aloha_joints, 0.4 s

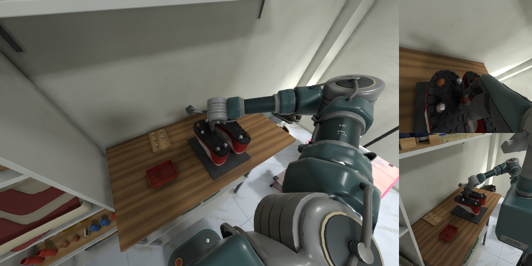R joints 108 72 -124 122 -133 76 -81, 482 -328 194, -1 0 -100, 76 -65 -1, 3, tips 15 34 124, 16 60 125, 7 45 63, -10 42 56, -22 42 51. Torso joints 721. Base. Head -30 49. Camera 120 -43 679, 57 -33 -76, -50 -87 0
[1.880, 1.264, -2.161, 2.129, -2.313, 1.331, -1.410, 0.03, 0.015, 0.034, 0.124, 0.016, 0.060, 0.125, 0.007, 0.045, 0.063, -0.010, 0.042, 0.056, -0.022, 0.042, 0.051, 0.721, 0.000, 0.000, 0.000, -0.525, 0.855]

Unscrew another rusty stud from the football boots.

[1.847, 1.388, -2.115, 2.135, -2.334, 1.104, -1.775, 0.00, 0.017, 0.050, 0.119, 0.019, 0.045, 0.119, 0.007, 0.045, 0.063, -0.010, 0.042, 0.056, -0.021, 0.042, 0.051, 0.722, 0.000, 0.000, 0.000, -0.525, 0.855]
